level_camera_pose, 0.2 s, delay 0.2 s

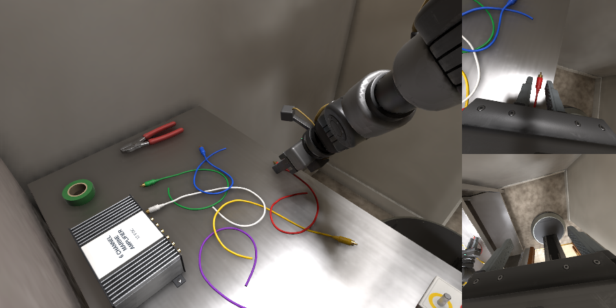R 401 153 898, 0 100 0, 75 0 66, 110. L 111 480 518, -40 82 41, 72 0 70, 26. Camera 496, -2 65 76, 100 2 0
R600538474500600500575500566110 L528620379460582541572500570026

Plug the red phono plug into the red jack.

L528620379460582541572500570000
